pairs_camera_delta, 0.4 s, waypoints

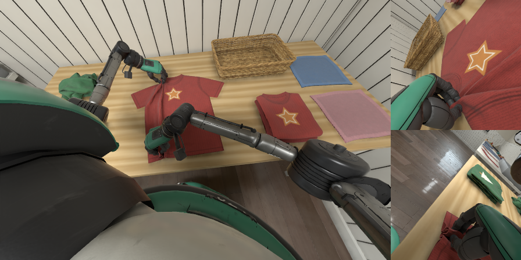R -133 85 512, 1 50 86, -99 13 -6, 0, tips 16 45 120, 20 60 124, 5 60 124, -13 57 122, -28 59 109. L -193 -266 715, 5 30 95, -99 16 0, 0, tips 17 -45 120, 21 -61 125, 4 -60 125, -12 -58 122, -28 -59 109. Base. Head 26 54. Camera 493, -5 -50 -87

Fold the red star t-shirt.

R: position x=+1 y=+0 z=+1 rotation rx=+0.0 ry=+0.0 rz=+0.0 grip=-1 thumb thumb_x=+4 thumb_y=+23 thumb_z=-11 index index_x=+0 index_y=-19 index_z=-6 middle middle_x=+0 middle_y=-9 middle_z=-2 ring ring_x=+0 ring_y=-2 ring_z=+0 little little_x=+0 little_y=-2 little_z=+0 | L: position x=+2 y=+1 z=+3 rotation rx=-0.1 ry=-0.1 rz=+0.1 grip=-1 thumb thumb_x=+2 thumb_y=-22 thumb_z=-11 index index_x=-1 index_y=+19 index_z=-6 middle middle_x=+1 middle_y=+9 middle_z=-3 ring ring_x=+0 ring_y=+3 ring_z=+0 little little_x=+0 little_y=+3 little_z=+0 | base forward=+0 left=+0 turn_left=+0.0
